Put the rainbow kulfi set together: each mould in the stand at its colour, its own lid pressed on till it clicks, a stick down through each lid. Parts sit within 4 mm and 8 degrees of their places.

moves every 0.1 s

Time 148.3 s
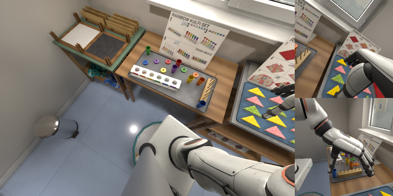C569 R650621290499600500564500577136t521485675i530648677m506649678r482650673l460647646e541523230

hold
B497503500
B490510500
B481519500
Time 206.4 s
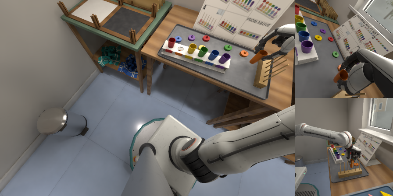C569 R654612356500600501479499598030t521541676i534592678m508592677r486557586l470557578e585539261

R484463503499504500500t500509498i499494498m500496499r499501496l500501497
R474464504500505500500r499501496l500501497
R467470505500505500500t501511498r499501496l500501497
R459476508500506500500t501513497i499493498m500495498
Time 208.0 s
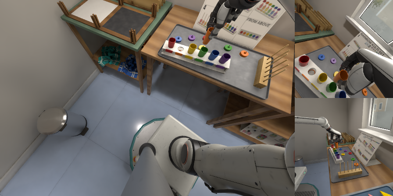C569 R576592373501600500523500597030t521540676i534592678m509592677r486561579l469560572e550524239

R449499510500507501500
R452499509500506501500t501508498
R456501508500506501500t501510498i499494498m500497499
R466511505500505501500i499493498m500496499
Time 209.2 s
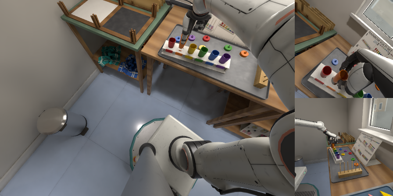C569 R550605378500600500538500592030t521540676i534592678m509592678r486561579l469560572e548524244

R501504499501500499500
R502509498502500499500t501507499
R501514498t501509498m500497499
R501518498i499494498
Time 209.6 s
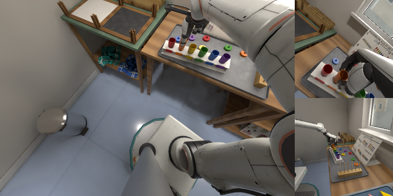C569 R550610378501600502538498592030t521540676i534592678m509592677r486561579l469560572e548524243

R500518499
R500514499
R501509499i499494499
R501506499
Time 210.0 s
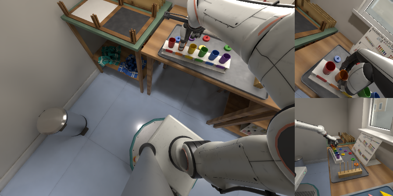C569 R550615378501600502538498592030t521540676i534592678m509592677r486561579l469560572e548525245

hold
R500500499
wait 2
Rt501505499i499497499m500498499
R500499499t500499500i500499500m500499500
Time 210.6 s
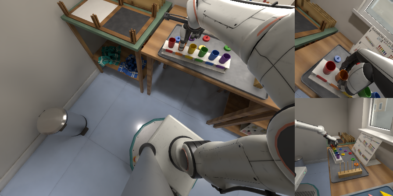C569 R551616378501600502538498592030t521540676i534592678m509592677r486561579l469560572e548525245

Ri500501500m500501500
R501497499t500499500i500502500m500502500
R501489499t500499500i500503500m500503500
R501479500t500497500i500503500m500503500
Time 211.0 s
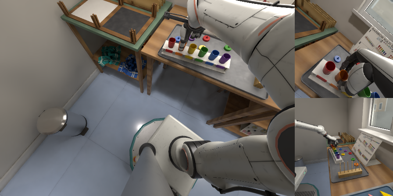C569 R551614378501600502538498592034t521538676i534594678m509594677r486561579l469560572e548525244

R500471502t500491500i500509500m500509500r500500504l501498504
R501470506t500488500i500512500m500512500r500498505l500498504
R501476514r500497510l501497508
R501486520l500499505
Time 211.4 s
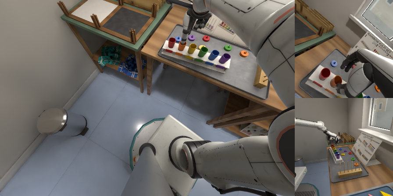C569 R551603382501600502538498592058t521527676i534606678m509606678r486558586l469557577e548525245

R501498521t501499500r500500505l500500504
R502505518r500500503l500500502
R502505510r500500503l501500502
Rl501500502
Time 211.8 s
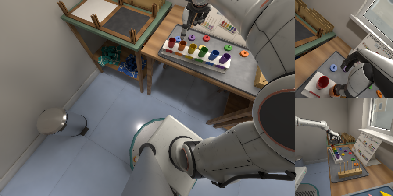C569 R550606392501600501538499592060t521526676i534607678m509607678r486558592l469556582e547529256

Rr500500502l501500502
Rl500499502
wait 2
Rl501500500
R501499499
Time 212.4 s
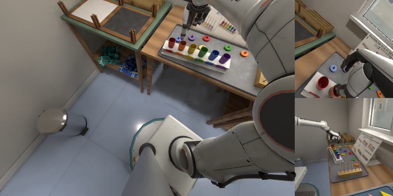C569 R551603389501600502538498592060t521526676i534607678m509607678r486558594l470556584e548526253

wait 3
Rt500499501i499502501m500499500
Rt500490502i497512502m499487495
Rt500477502i494521502m498465471
Rt500467499i493531498m500458442
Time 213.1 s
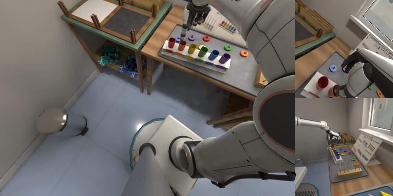C569 R551603389501600502538498592066t521519678i532616680m508597673r486558594l470556584e548526253

Rt501474498i492527496m502473444
Rt500482497i493517496m502492468
Rm500498489
Rm500500493
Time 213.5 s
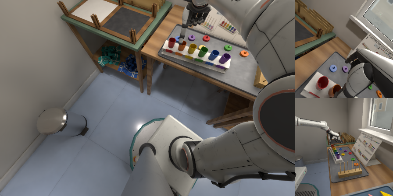C569 R551603389501600502538498592098t521485675i521648676m509561611r486558594l470556584e548526253

hold
R500498500t500503501i500490502m500501497
R501494503500502500500t500508501i500485502
R501491509500505500500t500511501i500484501
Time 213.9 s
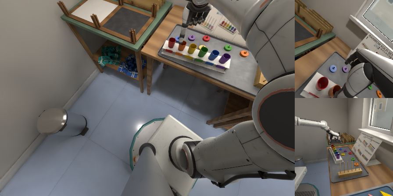C569 R551603390501600502539498592090t521489676i521638678m509562606r486558594l470556584e548526254

R501492518500508500500t500512500i500488500
R502497525500511500500t500511500i500489500
R502504526500514500500t500512500i500488500
R501510523500516500500t500512500i500489500
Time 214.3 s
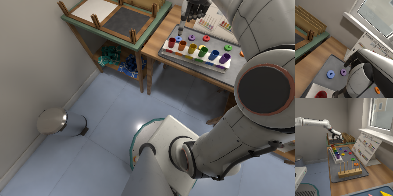C569 R552601399500600501554499584066t521504677i521621678m509562606r486558594l470556584e546530265

R501518520500517500500t500511500i500489494
R502525517500518500500t500511500i500488486
R501531513500518500500t500510497i500494490
R500533509500517499500t500510492i500497492
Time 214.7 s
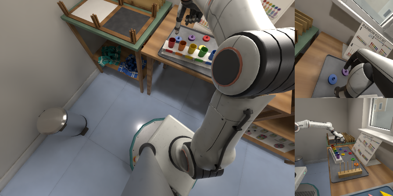C569 R552614410500600500575500567043t521519676i521606666m509562606r486558594l470556584e542539281

R500532505500515499500t501509485
R500530502500514500500t501507499i501495499m500500498r500500498l500500499
R500524500500511500500t500496504i500500499m500500499r500499500l500500501
R500518499500508500500t499500495l500500501
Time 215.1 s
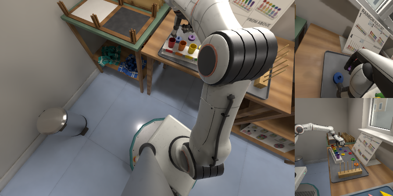C569 R552628412500600500587500550034t522527671i522603664m509562605r486557593l470556584e540545289

R500509499500505500500t499507493i500497499m500500499r500500499l500500499
Rt500514493i501490499m500500496r500500496l501500496
Rt500500499i500499500m500500501r500501500l501500500
Rt500495498i499505500r500500502l500500502
